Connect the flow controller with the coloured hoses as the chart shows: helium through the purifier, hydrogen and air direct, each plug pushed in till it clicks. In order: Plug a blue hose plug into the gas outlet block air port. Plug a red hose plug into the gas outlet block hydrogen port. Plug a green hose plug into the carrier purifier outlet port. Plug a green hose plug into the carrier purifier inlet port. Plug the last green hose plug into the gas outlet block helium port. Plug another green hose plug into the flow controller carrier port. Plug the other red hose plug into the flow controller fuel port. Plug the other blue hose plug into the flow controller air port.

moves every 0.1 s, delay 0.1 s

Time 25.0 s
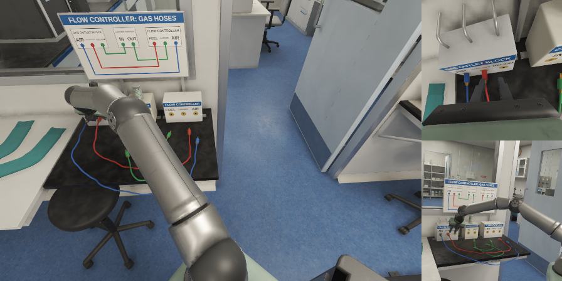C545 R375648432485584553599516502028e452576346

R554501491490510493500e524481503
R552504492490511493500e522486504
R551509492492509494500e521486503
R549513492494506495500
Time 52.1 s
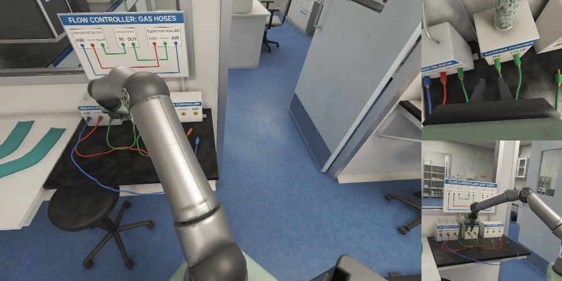C545 R406646428499590544599506491028e466560343

R553502490495510499500e523481494
R552505490495509499500e523483495
R552508490496507499500e522485495
R550511490497506499500e521488495
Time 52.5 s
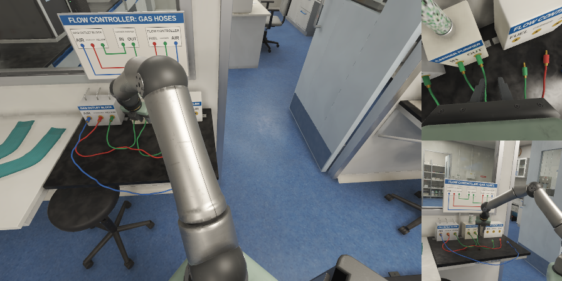C545 R430647424506592538597503477028e477551340

R547512490497506499500
R537510493497505499500
R526508495498503499500
R513505497
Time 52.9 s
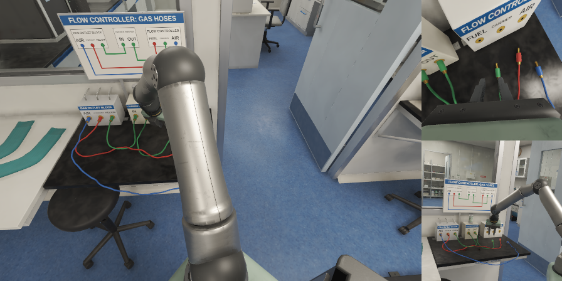C545 R448652420510594533595501469028e485546338

hold
hold
hold
R500510503500498500500
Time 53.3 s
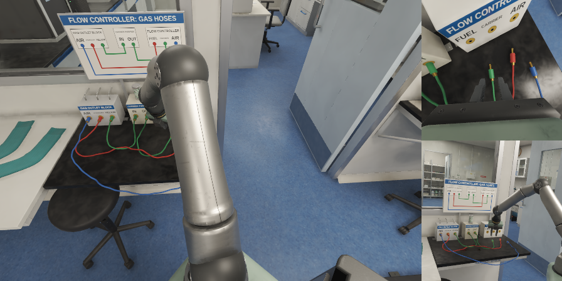C545 R453653419511594532595500468028e486545338

R501520505500495500500
R502526508500496500500
R503527508500498500500
R501522507
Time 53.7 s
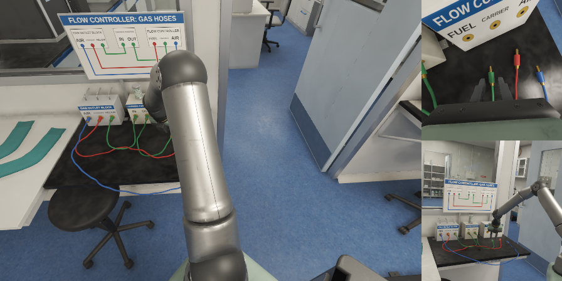C545 R454662422510594533596500472028e485549342

R501514505500499500500
R501507503
hold
hold
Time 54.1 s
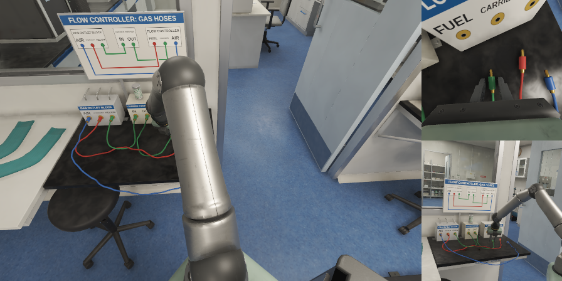C545 R454668424509594532596500473028e484554345

R500500499500500500472
hold
R500500500
hold
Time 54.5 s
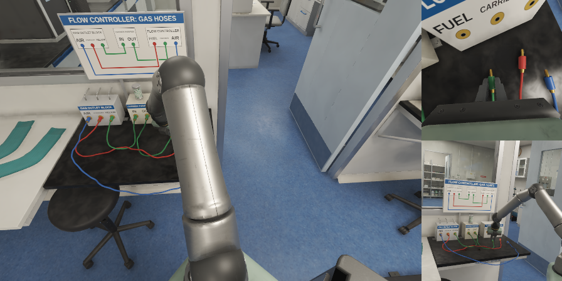C545 R454668423509594532596499473013e484554345

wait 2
R501489501
R503479502
R508478504500495500500
R513483507500489500500e524493498
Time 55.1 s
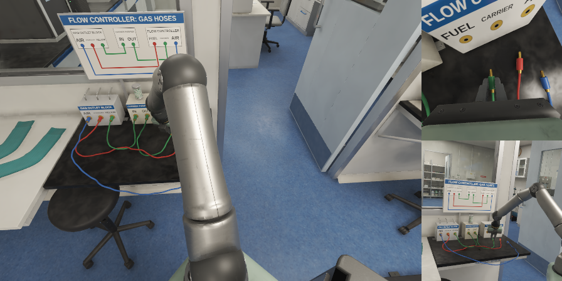C545 R455663424509594533596500473013e485551344

R518487510500486500500
R519491511500485500500
R516495511500485501500
R514497511500486501500
